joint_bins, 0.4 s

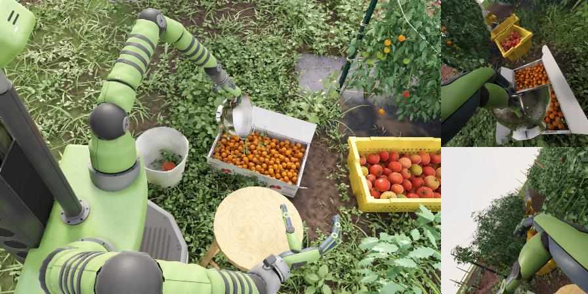R joints -6 28 -9 121 -51 -58 102, 657 -60 944, 20 98 0, 98 -20 0, 118, tips 15 -28 141, 23 110 144, 6 110 144. L joints 79 52 29 89 -9 9 -65, 452 715 475, -9 4 -100, -100 0 9, 4, tips 17 -28 148, 21 -49 144, 6 -46 143. Torso joints 268. Camera 400 -482 1824, 1 58 -82, 100 5 5

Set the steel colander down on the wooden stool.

128 128 128 128 128 128 128 255 128 128 128 128 128 128 128 128 128 193 138 200 151 152 163 71 0 128 128 128 128 128 128 128 128 128 128
